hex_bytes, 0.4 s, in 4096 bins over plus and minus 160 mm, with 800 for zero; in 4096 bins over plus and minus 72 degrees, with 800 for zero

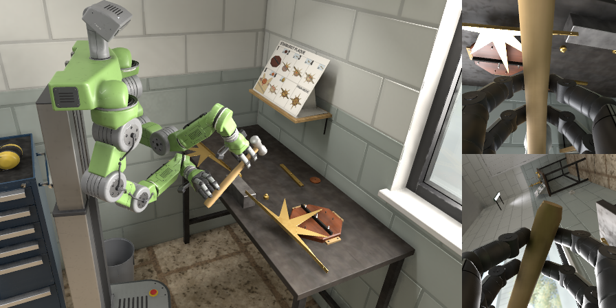R -23 821 1176, 60 4 -80, 25 94 23, 19, tips 20 -14 146, 18 21 147, -18 8 143, -18 -26 148. L 94 713 1258, 43 83 35, -59 -3 80, 13, tips 19 13 148, 18 -16 148, -18 -13 147, -18 10 146. Base. Camera 1864, 2 48 88, 100 -5 0

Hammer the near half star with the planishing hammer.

950C7B84A79F8136B3FB47F67EC80D80D7DD7E080D82C83580D8437B49037E1A7B7DB91780FD608018757FA80078F7FC8007987FE80087280C800800800
